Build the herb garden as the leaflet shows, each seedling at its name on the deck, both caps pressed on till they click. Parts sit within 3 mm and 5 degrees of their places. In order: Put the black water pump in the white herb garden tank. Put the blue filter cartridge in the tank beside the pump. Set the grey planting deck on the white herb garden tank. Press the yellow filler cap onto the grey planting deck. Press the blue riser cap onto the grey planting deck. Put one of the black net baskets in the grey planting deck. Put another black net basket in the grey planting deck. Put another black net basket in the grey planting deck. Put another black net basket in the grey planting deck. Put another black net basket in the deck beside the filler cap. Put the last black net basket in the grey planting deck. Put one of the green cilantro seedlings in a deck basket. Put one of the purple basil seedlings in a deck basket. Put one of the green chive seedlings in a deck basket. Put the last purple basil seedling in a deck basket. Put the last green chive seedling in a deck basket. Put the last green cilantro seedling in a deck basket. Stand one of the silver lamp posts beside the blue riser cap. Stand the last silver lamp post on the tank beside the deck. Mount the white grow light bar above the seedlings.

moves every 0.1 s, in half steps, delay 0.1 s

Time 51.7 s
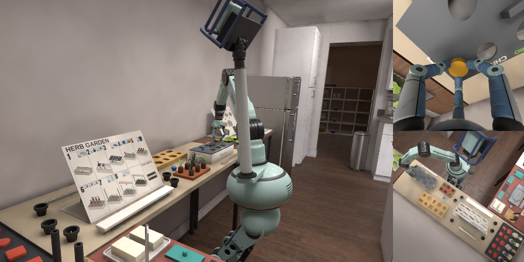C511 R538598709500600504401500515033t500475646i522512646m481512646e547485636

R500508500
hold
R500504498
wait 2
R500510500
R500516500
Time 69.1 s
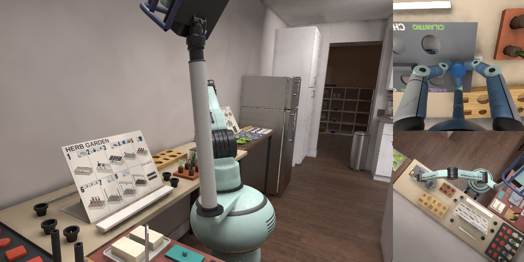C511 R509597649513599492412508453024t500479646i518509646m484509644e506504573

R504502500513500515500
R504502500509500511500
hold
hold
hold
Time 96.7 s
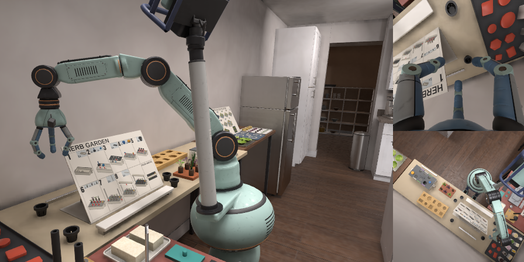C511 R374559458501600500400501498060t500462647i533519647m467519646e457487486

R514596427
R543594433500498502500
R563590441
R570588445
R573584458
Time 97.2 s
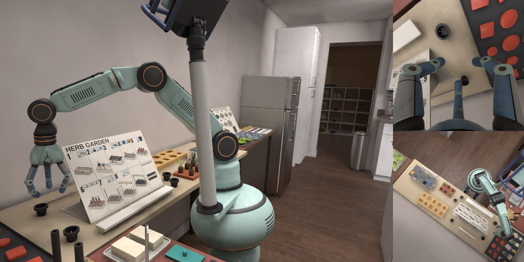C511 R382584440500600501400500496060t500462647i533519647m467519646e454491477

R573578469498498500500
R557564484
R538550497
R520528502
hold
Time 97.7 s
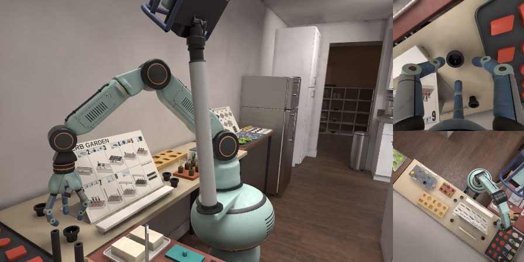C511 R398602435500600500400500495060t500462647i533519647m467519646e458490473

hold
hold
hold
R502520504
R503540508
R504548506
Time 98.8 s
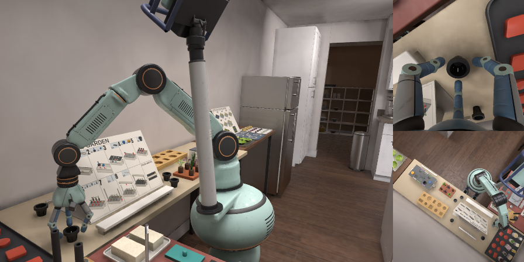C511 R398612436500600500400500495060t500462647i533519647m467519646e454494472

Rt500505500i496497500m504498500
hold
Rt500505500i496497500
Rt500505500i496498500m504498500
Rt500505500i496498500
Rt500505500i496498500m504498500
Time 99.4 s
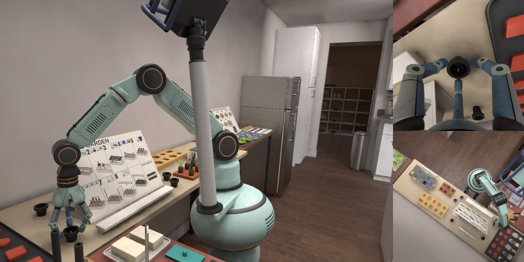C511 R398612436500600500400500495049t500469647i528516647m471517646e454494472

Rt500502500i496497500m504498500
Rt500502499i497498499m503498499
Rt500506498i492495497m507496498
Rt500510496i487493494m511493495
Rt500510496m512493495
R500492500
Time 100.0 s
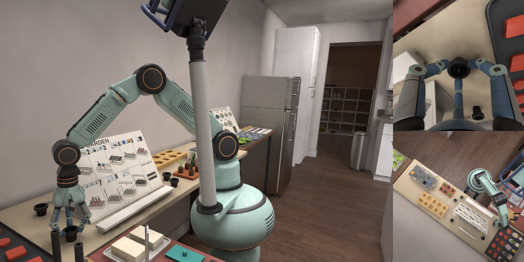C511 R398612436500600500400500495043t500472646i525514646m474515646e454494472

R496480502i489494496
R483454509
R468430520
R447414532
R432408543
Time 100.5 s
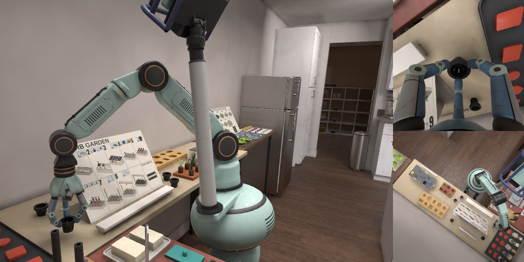C511 R395603438500600500400500496042t500472646i525514646m474515646e456491475

R426406552
R431410557
R443406560
R463400561
R500396558
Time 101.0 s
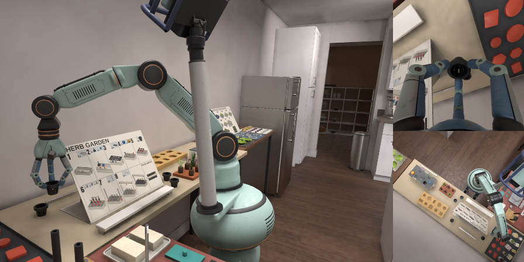C511 R377577452500600499400500495042t500472646i525514646m474515646e454490483

R538400557
R567422563
R582444577
R583472589502502498500
R585490597
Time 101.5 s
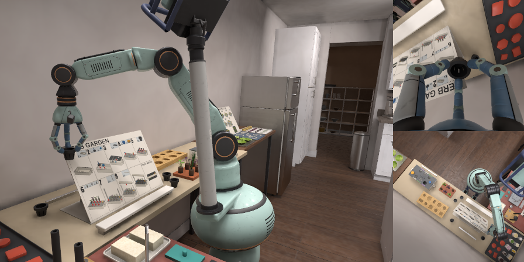C511 R387554470499600499400499496042t500472646i525514646m474515646e470476493

R584504601500502498500
R582512603
R580516602
R580520604t500509497m511492496
R578520602
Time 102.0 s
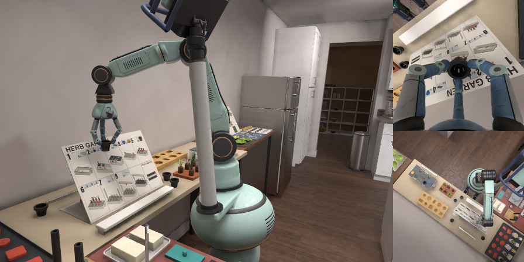C511 R410554497499600499400499497042t500472646i525514646m474515646e493465504

R576522602
R576522604
R576522604
R576522606504502500500
R572522602
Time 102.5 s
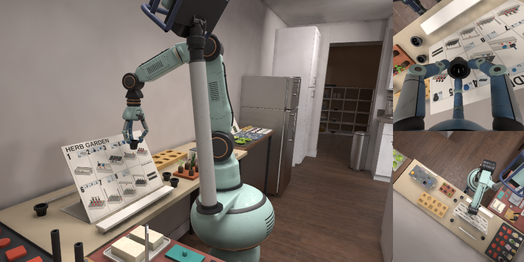C511 R431559525500600498400500497042t500472646i525514646m474515646e508462505

R545514562
R514506521502500498500
hold
hold
R531508544
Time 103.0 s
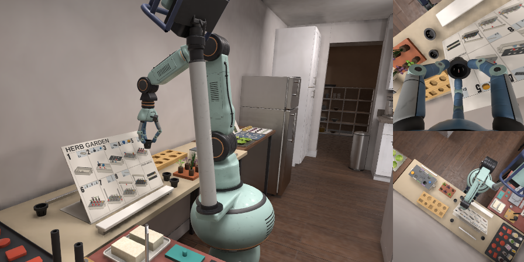C511 R441562539500600500400500498042t500472646i525514646m474515646e511462504

R561518591
R574520608
R574518608502500498500
R574518608
R574518608
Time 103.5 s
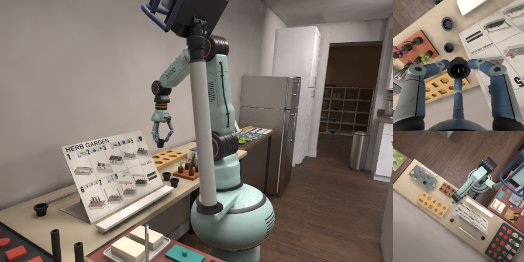C511 R456566560500600499400499497042t500472646i525514646m474515646e509462506

R576518610
R574516608
R576516608
R576516606504502498500
R576514606
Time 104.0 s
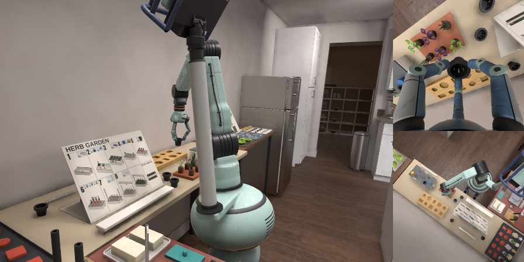C511 R476571589499600499400499497042t500472646i525514646m474515646e503465520

R578512606
R580512608
R578512604
R580514604
R582514605
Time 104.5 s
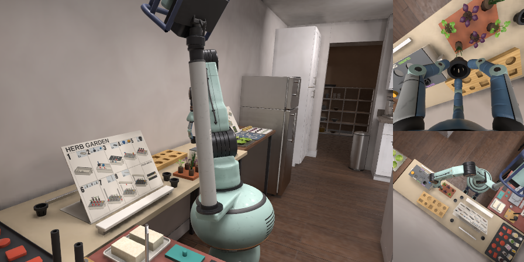C511 R497574618500600499400500498042t500472646i525514646m474515646e505473541

R584518605502502498500
R583522601
R581534595
R572542582
R556548560502502500500
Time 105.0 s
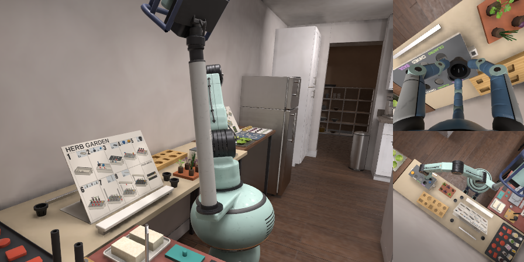C511 R519579645500600499400500499042t500472646i525514646m474515646e514488564

R537546539i490493496m512492495
R519526519
R504508506
hold
hold
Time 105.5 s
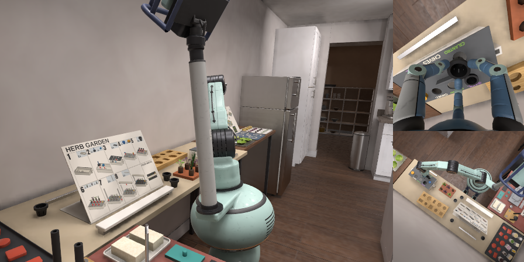C511 R528588654500600500400500500042t500472646i525514646m474515646e519498573

hold
R498526500500500498500
R494550498
R494558498
R498550500
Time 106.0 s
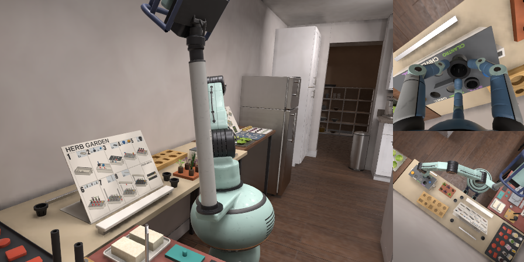C511 R527594654501600500400501500042t500472646i525514646m474515646e518499574

R502532500
hold
hold
hold
Rt500505499i495497499m506496498
Rt500499500i500499500m501500500
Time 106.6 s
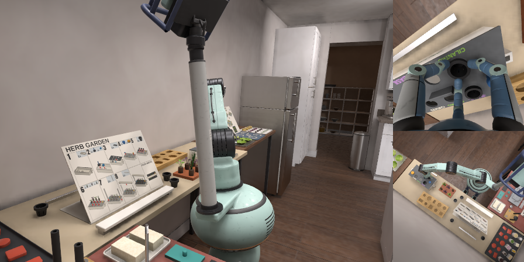C511 R527600654501600500400501500042t500472646i525514646m474515646e518502576

Rt500498500i502501500m498501500
Rt500496500i504502500m497502500
Rt500494500i506503500m495503500
Rt500493500i506504500m495503500
Rt500494500i506504501
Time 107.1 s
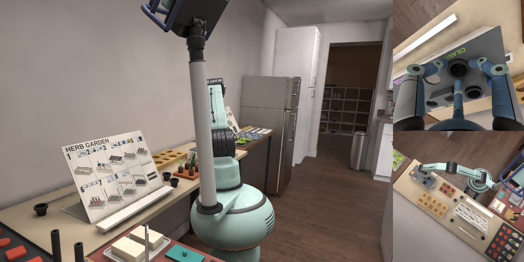C511 R527600654501600500400501500050t500467646i528515646m471517646e518502576

Rt500498500i505504501
hold
Rt500501500m501500500
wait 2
R498490500t500499500i503502501m499500500
R496474498
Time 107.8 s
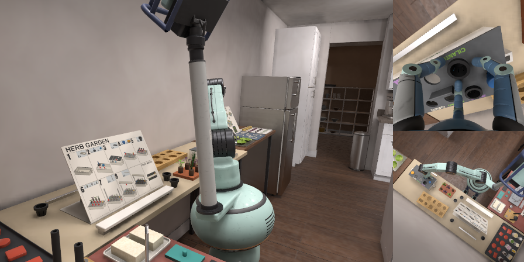C511 R527600654501600500400501500059t500463646i533519646m468519646e518502576

R481450490i501500500
R457430481500498500500i498499500
R431428465
R411434453
R402444446498498500500
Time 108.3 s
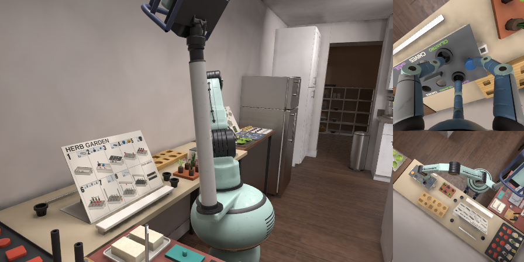C511 R515585648501600501400501499061t500462646i533519647m467519646e513493568

R398452442
R396458440
R396462440
R397464436498498502500
R399468436
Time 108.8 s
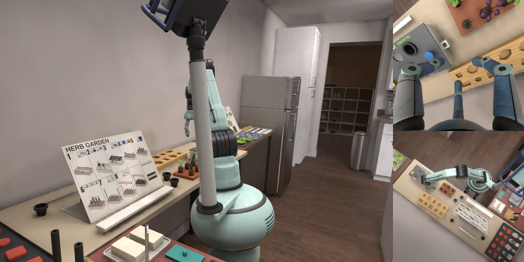C511 R487572632501600500400501498060t500462646i533519647m467519646e502481553

R395470432500498502500
R395472430
R397474430498498502500
R397476428
R399478428
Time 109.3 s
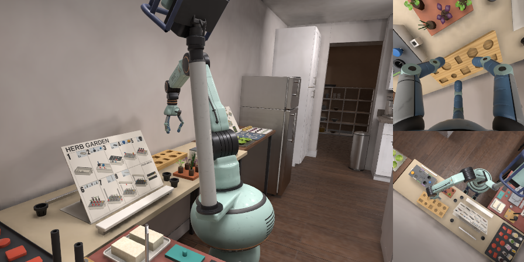C511 R459564613501600500400501496060t500462646i533519647m467519646e494475540

R401480426
R400482422498498502500
R402482424
R402484422
R402486418498498500500
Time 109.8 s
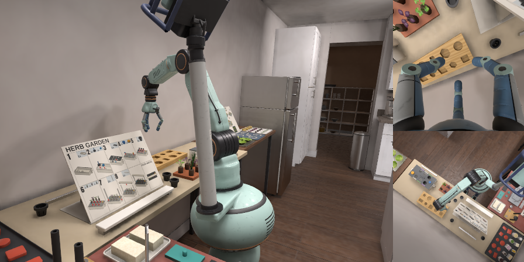C511 R432559593501600500400501496060t500462646i533519647m467519646e488473531

R402488416
R406490419500498502500
R408494417
R414494419
R448496450
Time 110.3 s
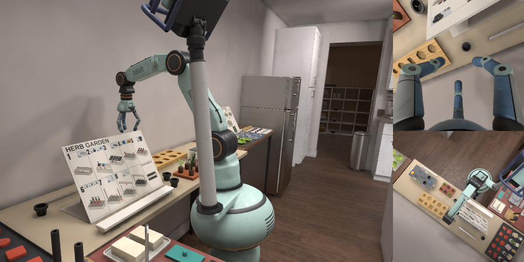C511 R406556570501600501400501494060t500462646i533519647m467519646e479475525

R483500485
hold
hold
hold
hold
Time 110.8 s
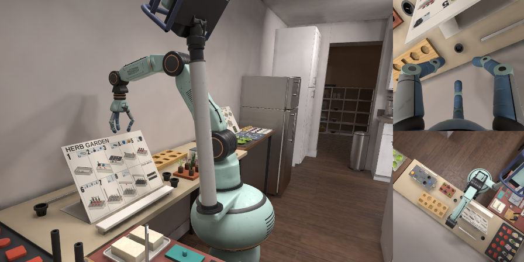C511 R401556566500600500400500494060t500462646i533519647m467519646e475476524

R463500463498498500500
R426500424
R411502405
R415504405
R419506405
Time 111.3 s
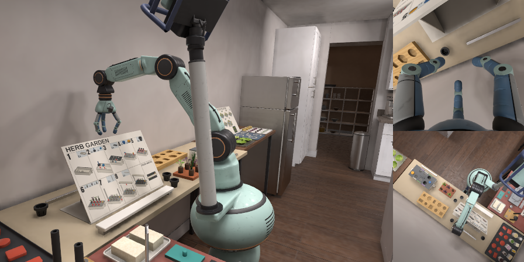C511 R386556550501600500400501493060t500462646i533519647m467519646e468480521

R421510402500498502500
R424514398
R426518396
R432524398
R438530397498498502500
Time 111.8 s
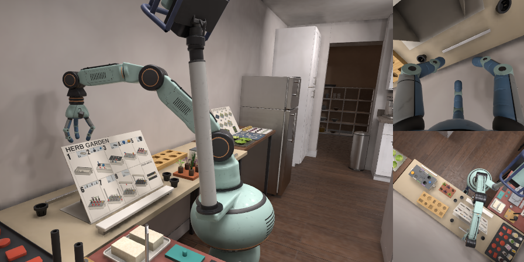C511 R365560522501600501400501493060t500462646i533519647m467519646e452492512

R444536393
R452544394
R460554393
R470562395500498500500
R481572404
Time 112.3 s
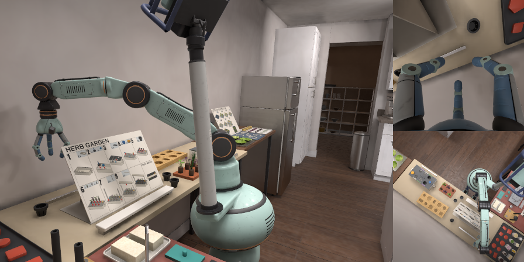C511 R352572493500600500400500492060t500462646i533519647m467519646e439508499

R491586411
R500592428
R506594444498498502500
R507582466
R505564486
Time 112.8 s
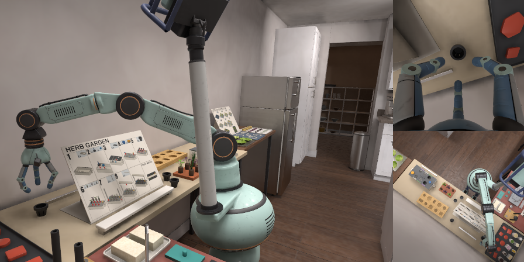C511 R351596473501600500400501490060t500462646i533519647m467519646e435517488

R502534496
R502510500
hold
hold
hold
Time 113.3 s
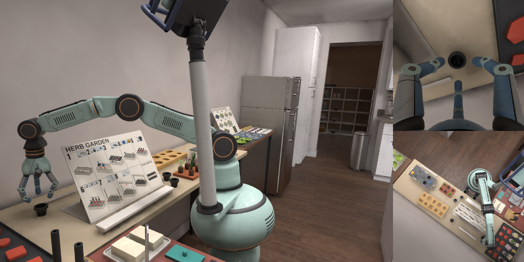C511 R351602472500600500400500490060t500462646i533519647m467519646e434519487

R502520504
R504540506
R502548506
R500540502
R500526500
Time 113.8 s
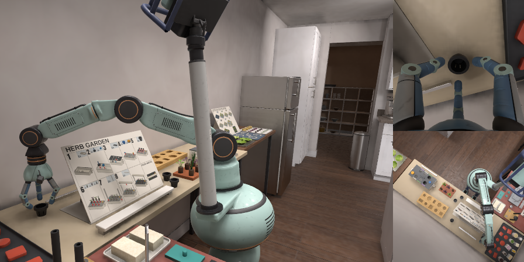C511 R352610473500600500400500490060t500462646i533519647m467519646e433521488

hold
R500500500
R500500500
Rt500505500i495497499m504498500
hold
Rt500505500i495497500
